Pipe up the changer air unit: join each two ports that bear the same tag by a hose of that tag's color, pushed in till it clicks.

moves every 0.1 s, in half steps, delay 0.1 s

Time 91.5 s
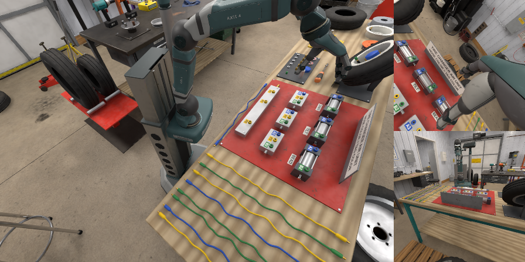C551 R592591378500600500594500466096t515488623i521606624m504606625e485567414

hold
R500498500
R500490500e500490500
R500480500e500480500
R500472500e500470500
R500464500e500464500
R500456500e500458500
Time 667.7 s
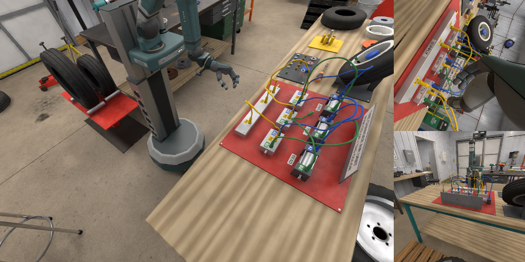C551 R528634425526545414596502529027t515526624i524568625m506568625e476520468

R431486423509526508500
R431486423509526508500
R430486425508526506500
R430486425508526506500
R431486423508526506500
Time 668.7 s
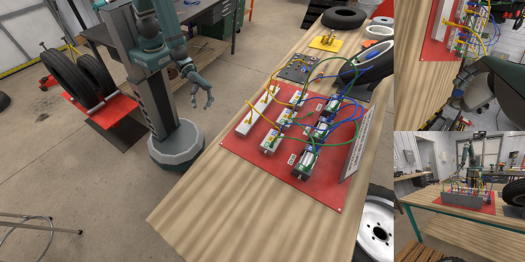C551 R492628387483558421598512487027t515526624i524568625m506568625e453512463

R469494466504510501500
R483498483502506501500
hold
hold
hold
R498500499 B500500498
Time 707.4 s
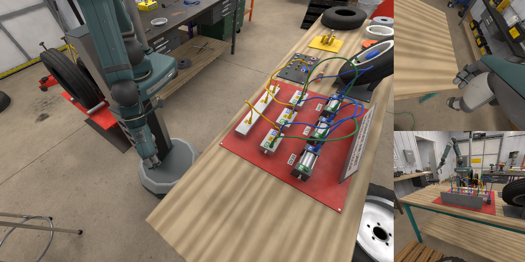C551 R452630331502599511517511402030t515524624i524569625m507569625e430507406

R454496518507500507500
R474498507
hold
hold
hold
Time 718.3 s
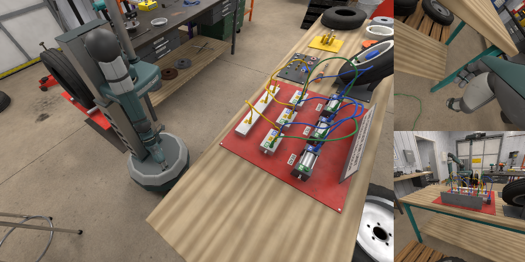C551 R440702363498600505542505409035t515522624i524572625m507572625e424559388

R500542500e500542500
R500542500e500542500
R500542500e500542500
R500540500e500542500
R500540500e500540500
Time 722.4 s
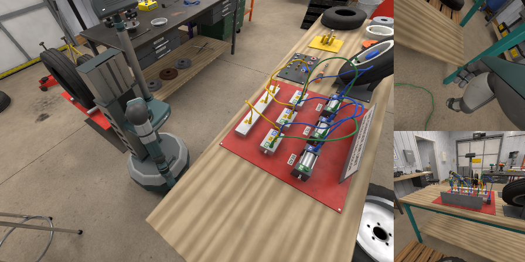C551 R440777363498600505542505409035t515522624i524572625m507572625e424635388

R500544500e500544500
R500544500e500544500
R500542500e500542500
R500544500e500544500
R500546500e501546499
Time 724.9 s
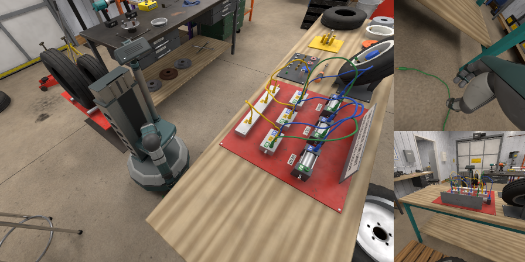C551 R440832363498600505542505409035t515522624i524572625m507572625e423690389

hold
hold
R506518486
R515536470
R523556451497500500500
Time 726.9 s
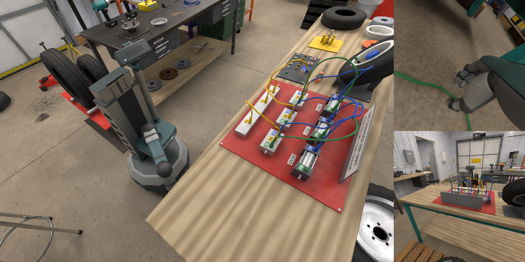C551 R454883333500600501543501410035t515522624i524572625m507572625e431744375

hold
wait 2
R500506500
R500512500
R500510500
hold
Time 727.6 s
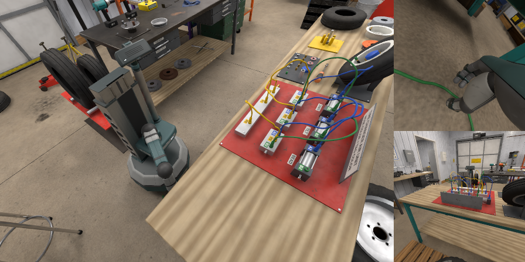C551 R454885333500600501543501410035t515522624i524572625m507572625e431746375

R500500500
hold
R500502500
R500506500
R500512500
hold
R500504500
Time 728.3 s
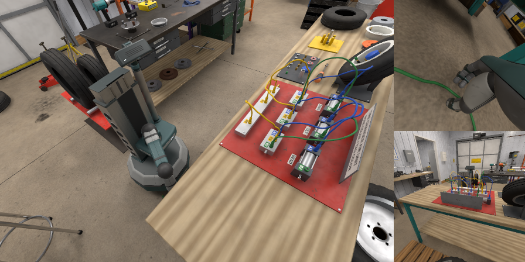C551 R454886333500600501543501410035t515522624i524572625m507572625e430748375

hold
hold
R500506500
R500512500
R500510500
hold
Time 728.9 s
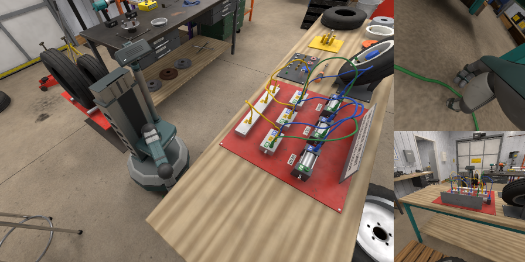C551 R454888333500600501543501410035t515522624i524572625m507572625e430749375

hold
R500508500
R500514500
R500514503500500500500
hold
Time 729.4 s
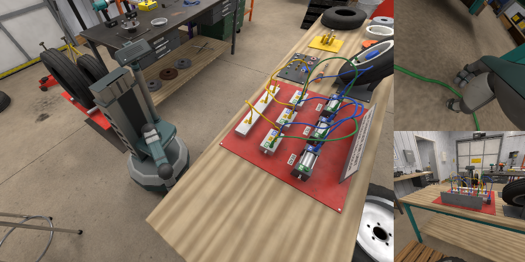C551 R455889333500600500543500410035t514521624i524571625m507571625e430750375

hold
R499506501
R500500500t501505501i500497501m500496501
Rt501505500
Rt500506500i500495500m500495500
Rt500506500i500494500m500494500
R499502501t500503499i500497499m500497499
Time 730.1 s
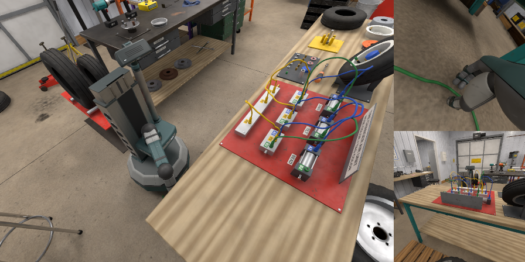C551 R455888333500600500543500410026t515527624i524567626m507568626e430750375

Rt501507499i500496499m500495499
Rt501510497i499494498m499494497
hold
Rm500496499
hold
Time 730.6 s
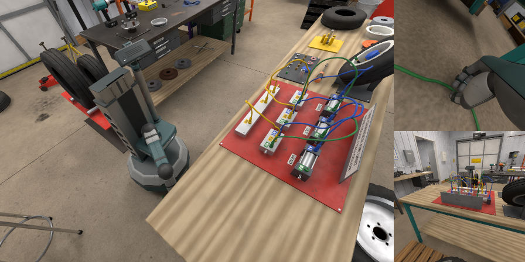C551 R455889333500600500543500410007t516538622i523559624m506561623e430750375

Rt499496502i501500501m501500502
Rt499496503i501500502m500498502
Rt499497502i501499501
Rt500502501i500497500m500496500
Rt500504500i500495500m500495500
Rt500504500m500495500
Rt500505500i500496500m500495500
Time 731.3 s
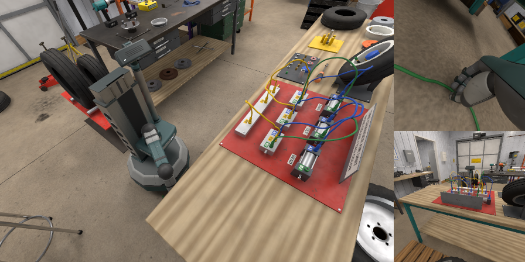C551 R455888333500600500543500410004t515536624i524556625m507556626e430750375

Ri500495500m500494500
Rt500505500i500495500m500494500
Rt500507500i500494499m500493499
Rt499509499i500494498
Rt500508497i499496498m499495497
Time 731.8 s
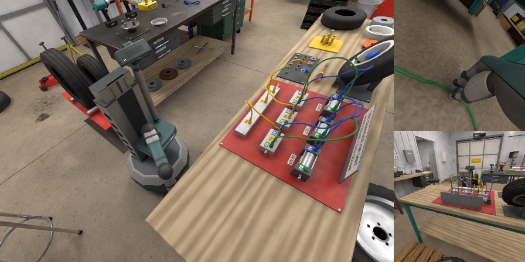C551 R455888332500600500543500410000t516538626i525551626m507552627e430750375

Rt500512496i498494498m499492496
Rt500516494i497493497m498490495
hold
hold
hold
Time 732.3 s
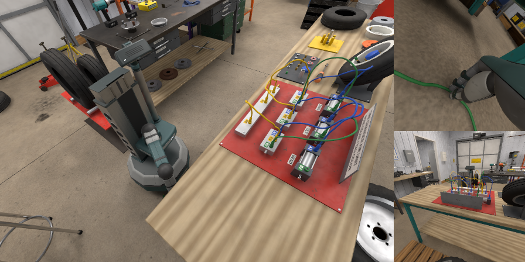C551 R455888332500600500543500410000t515539626i525550625m506551627e430750375

hold
hold
hold
hold
R499498501
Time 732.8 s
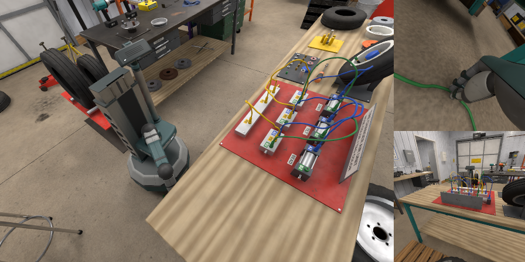C551 R455888333500600500543500410000t515539626i524550625m506551627e431750375

R499492501
R500484500
R500476500i498494498
R500474500
R500474500
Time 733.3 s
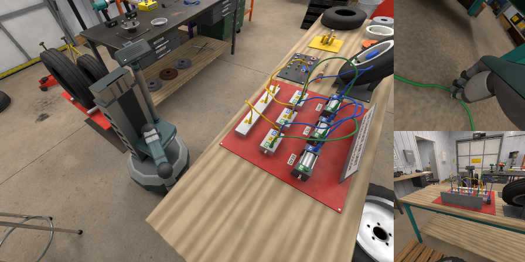C551 R455884333500600500543500410000t515539625i524547624m506550627e431746375

R500476500
R500480500
R500484500
R500490500
R500494500
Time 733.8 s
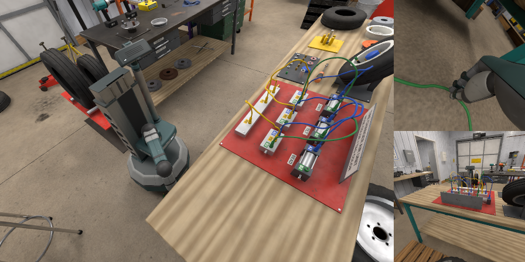C551 R455879333500600500543500410000t515539625i523546624m506550627e431741375

hold
hold
hold
R495486507500508494500
R489472515502516487500
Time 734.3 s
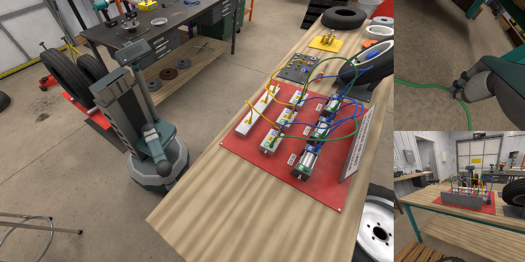C551 R455878333500600500543500410000t515539625i523546624m506550627e431740375

R483458523505526482500
R482448528507532478500
R479442530505534473500
R479442533505534473500
R480444532505534473500
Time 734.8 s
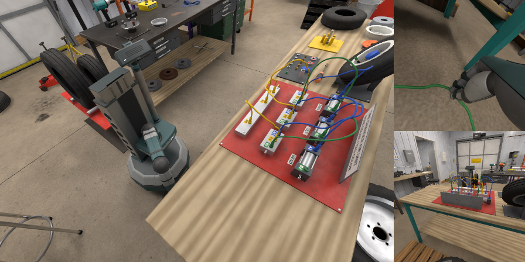C551 R451866340520598501517498402000t514539625i523545624m506550627e429729375

R480442529503532473500
R480442529498532472500
R483440529496530469500
R488440525493528469500
R488438522489524467500
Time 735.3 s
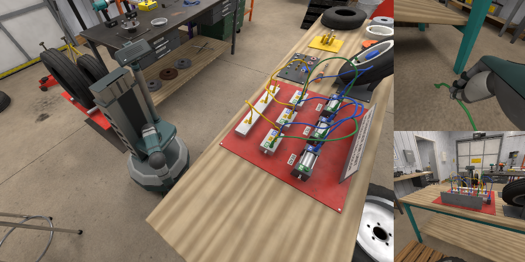C551 R447849347544589492488497401000t514539625i523546624m506550627e426718376

R489438521485522465500
R489440521483522464500
R489440518485520463500
R489440518485518463500
R491440517485516463500
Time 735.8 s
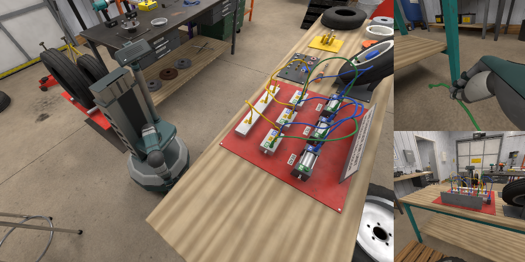C551 R445832352566569470466492406000t514539625i523546624m506550627e424715377

R491440517483514461500
R492444515485512463500
R492452515487510465500
R495464513490506474500
R498476507492504483500
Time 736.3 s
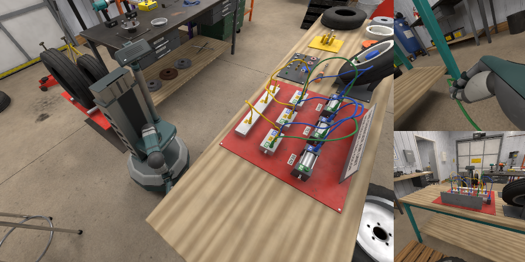C551 R443816355580540455454494412000t514539625i523546624m506550627e424717376

R500488503
hold
hold
hold
hold
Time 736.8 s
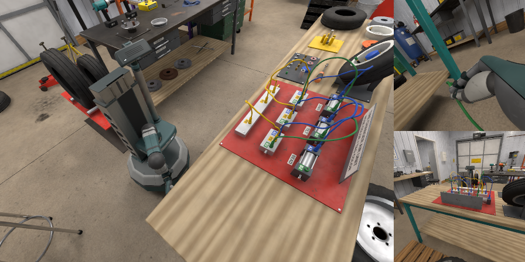C551 R442814356582535454453494412000t514539625i523546624m506550627e425718376

hold
R501502499
hold
hold
hold
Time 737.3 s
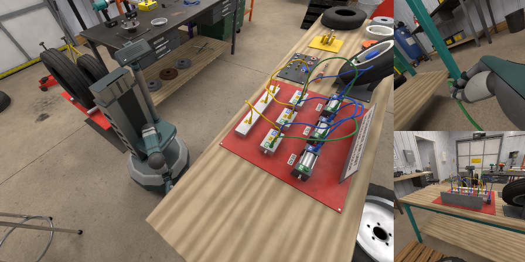C551 R443814356582535454453494412000t514539625i523546624m506550627e425718376

hold
hold
hold
hold
hold
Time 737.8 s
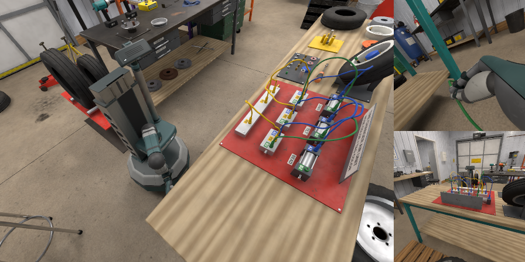C551 R443814356582535454453494412000t514539625i523546624m506550627e425718376

hold
hold
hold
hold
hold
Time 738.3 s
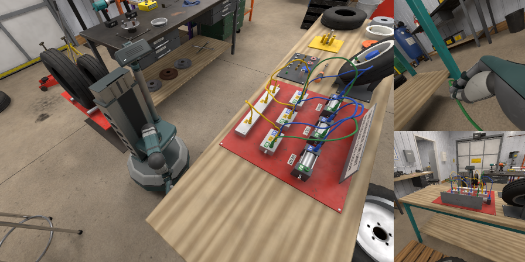C551 R443814356582535454453494412000t514539625i523546624m506550627e425718376

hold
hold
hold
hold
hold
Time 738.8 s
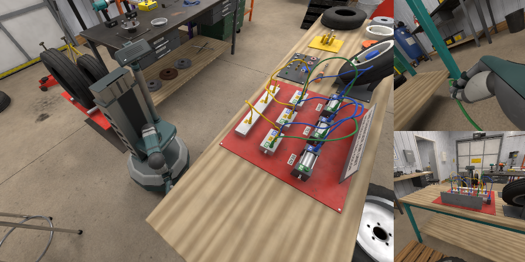C551 R443814356582535454453494412000t514539625i523546624m506550627e425718376

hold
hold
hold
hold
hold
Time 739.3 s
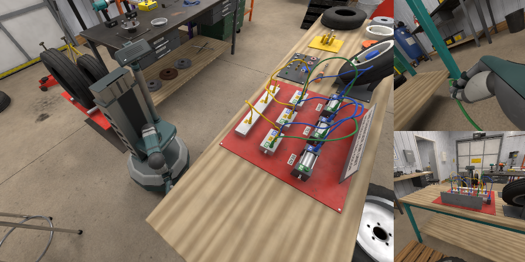C551 R443814356582535454453494412000t514539625i523546624m506550627e425718376

R496492496513502505500
R495482491525502510500
R492472486540504515500
R489470483551504521500
R487464482556504522500
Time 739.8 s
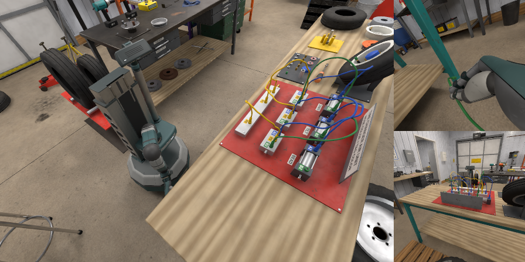C551 R441811354577550461450510414000t514539625i523546624m506550627e421703381

R484462485554504521500
R477456486546506518500
R469452490536508513500
R466450493527508508500
R466450493522508507500
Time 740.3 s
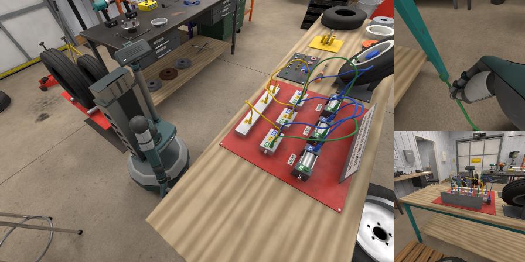C551 R436801351567572482443535426000t514539625i523546624m506550627e409672406

R466450493520508507500
R466450493520508507500
R468454492518508505500
R472460493517508504500
R480470496507506502500
